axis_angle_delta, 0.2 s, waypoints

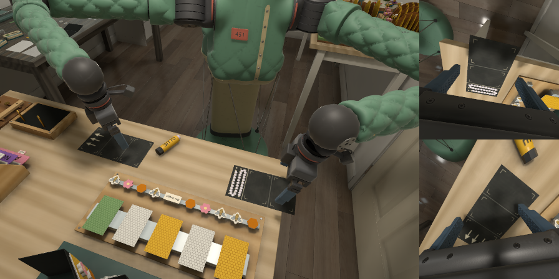R 584 -428 51, -8 13 -99, 85 52 0, 110. L 745 44 63, -6 -20 -98, 96 -28 0, 110. Camera 1097 -151 585, -68 0 -73, -2 100 3

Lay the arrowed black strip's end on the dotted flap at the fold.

right position: -0.6 -4.4 -0.8; rotation: -0.62 -0.49 -0.61 8.9
left position: -1.3 -4.7 0.5; rotation: -0.97 0.24 0.01 3.1; gripper: 7.0
